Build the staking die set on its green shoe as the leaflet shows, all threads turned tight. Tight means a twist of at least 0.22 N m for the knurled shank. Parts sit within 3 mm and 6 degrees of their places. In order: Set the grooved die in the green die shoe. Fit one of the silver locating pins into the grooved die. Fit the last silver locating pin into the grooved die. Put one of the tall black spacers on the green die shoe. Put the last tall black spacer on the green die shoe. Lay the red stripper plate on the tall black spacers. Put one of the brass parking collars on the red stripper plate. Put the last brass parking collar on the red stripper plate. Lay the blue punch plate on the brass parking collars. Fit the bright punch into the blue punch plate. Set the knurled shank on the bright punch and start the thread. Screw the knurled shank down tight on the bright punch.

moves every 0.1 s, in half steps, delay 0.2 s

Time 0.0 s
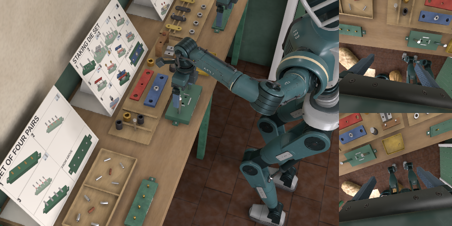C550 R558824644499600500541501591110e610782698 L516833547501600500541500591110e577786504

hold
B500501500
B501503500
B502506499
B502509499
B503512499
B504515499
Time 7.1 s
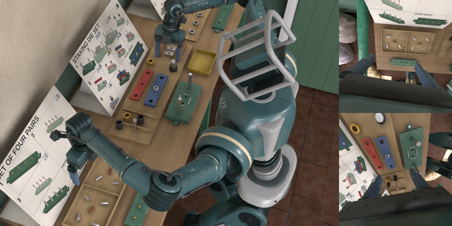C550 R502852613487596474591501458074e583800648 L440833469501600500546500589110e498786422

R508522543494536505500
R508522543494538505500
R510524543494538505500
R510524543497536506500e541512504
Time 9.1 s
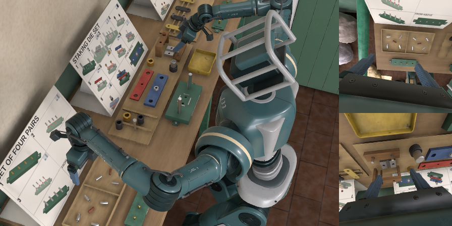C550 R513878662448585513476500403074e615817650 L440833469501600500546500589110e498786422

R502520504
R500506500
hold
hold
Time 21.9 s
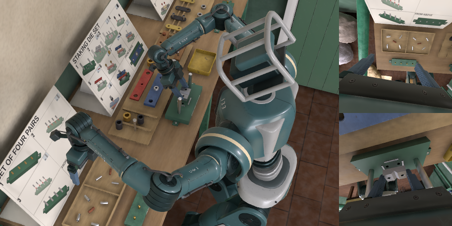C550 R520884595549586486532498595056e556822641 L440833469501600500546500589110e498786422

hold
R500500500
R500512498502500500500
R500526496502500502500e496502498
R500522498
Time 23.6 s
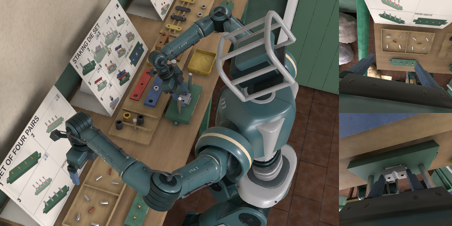C550 R520890594550585484532498595056e555824640 L440833469501600499546500589110e498786422

hold
hold
R500502500500500500514
hold
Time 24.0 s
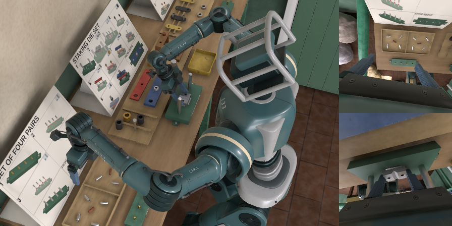C550 R520890594551584483532500595056e555825640 L440833469501600500546500589110e498786422

hold
hold
hold
hold
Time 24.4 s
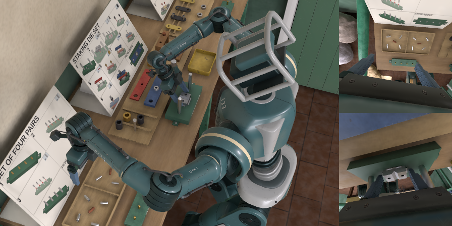C550 R520891594551584483532500595070e555825640 L440833469501600500546500589110e498786422

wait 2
R500482500
R496464502500502502460
R477448510503506506460
R454446521505512512460
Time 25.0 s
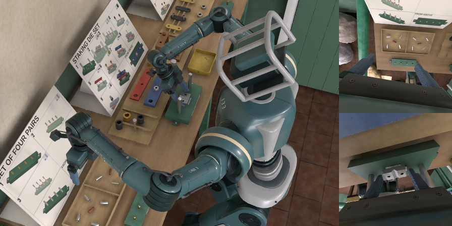C550 R520887594550585483533500594067e555823640 L440833469501600500546500589110e498786422

R429458531508516517500
R414478541510520521500
R412492547510522523500e487482489
R420500550512522523500
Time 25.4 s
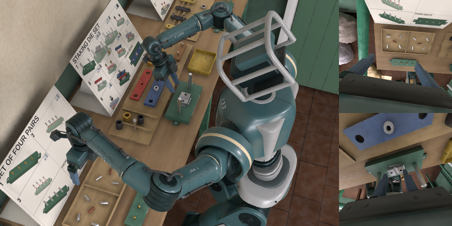C550 R506878601538591482544499590031e554818639 L440833469501600500546500589110e498786422

R437502554514524523500
R453502555514524523500
R472502561516522523500
R490500565518522522500
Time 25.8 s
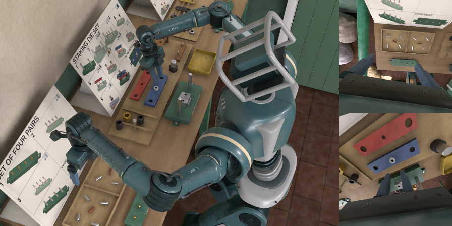C550 R492878612519597486559500581027e553816638 L440833469501600500546500589110e498786422

R507498568518522520500
R521498570518522518500
R537500575518524518500
R550498578520524518500
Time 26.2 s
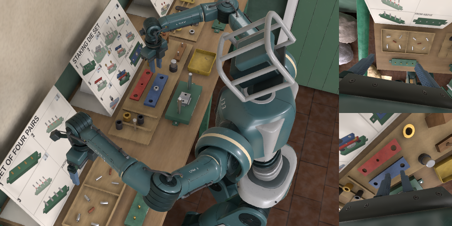C550 R492877627503600497572500570027e564814644 L440833469501600500546500589110e498786422

R560498581520522516500
R562498578519522514500e587496522
R559500573519520512500e578496515
R553502565519518512500
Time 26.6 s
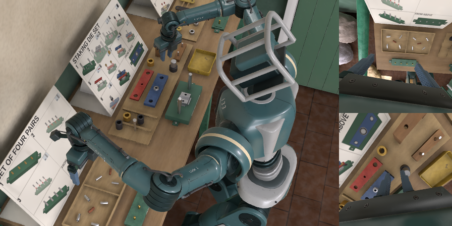C550 R504877644491599513583500556027e583814650 L440833469501600500546500589110e498786422

R546508556517516508500
R537516547513514507500
R523524528508508503500
R509528509
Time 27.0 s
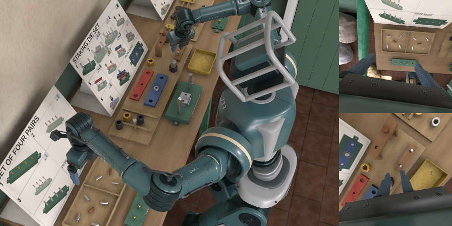C550 R515879657486596526589501545027e596815652 L440833469501600500546500589110e498786422

R502518502
R500506500
R500500500
hold
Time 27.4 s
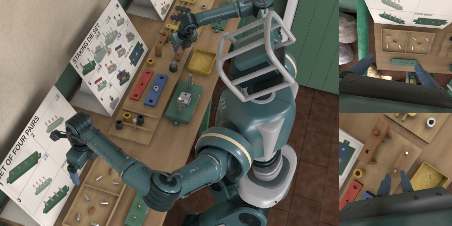C550 R516883658486595528590500544027e597817652 L440833469501600500546500589110e498786422

R500502500
R498512500
R498522502
R499528506
R497528508
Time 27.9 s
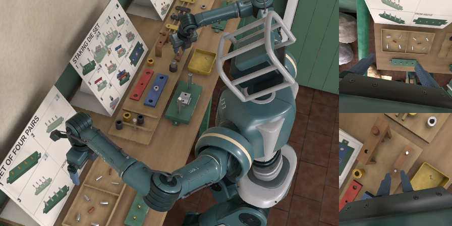C550 R516885658486595528590500544027e596817652 L440833469501600500546500589110e498786422

R497524506
R496516504
R498508502
hold
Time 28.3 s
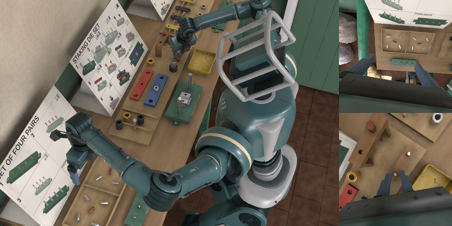C550 R515890660486595528590500544027e595819652 L440833469501600500546500589110e498786422

hold
R502500500500500500474
hold
hold
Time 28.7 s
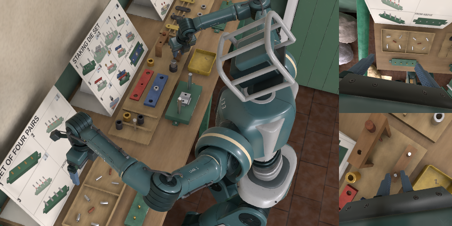C550 R515890660486595528590500545022e595819652 L440833469501600500546500589110e498786422

hold
hold
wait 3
R498486500
R500470498
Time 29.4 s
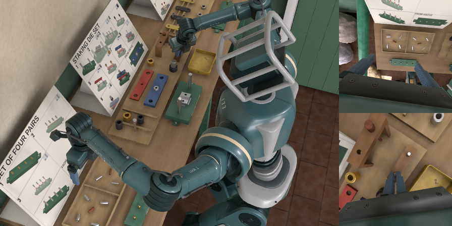C550 R515890660486595528590500545007e595819652 L440833469501600500546500589110e498786422

R501456488500504500500
R502446476500510502500
R505444449500520500500
R509446425500528500500e478474496
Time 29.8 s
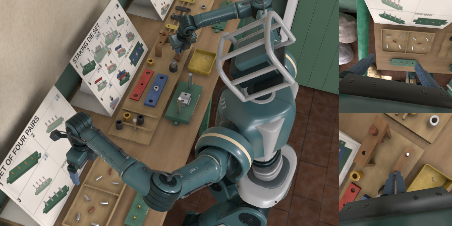C550 R515883658487595528591500543007e596817652 L440833469501600500546500589110e498786422

R509450411500532500500e469468495
R511454408500534500500
R511456406500536500500
R511458406500536500500
